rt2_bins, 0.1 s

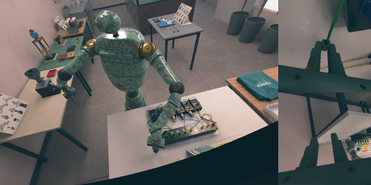R 347 -405 150, 28 71 -65, -93 37 1, 26. L 491 410 55, 23 4 -97, -15 99 0, 14. Base. Camera 760 521 985, -59 -34 -73, -37 92 -13

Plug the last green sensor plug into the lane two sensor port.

0 128 128 128 128 128 128 195 120 133 147 128 141 115 255 128 128 128
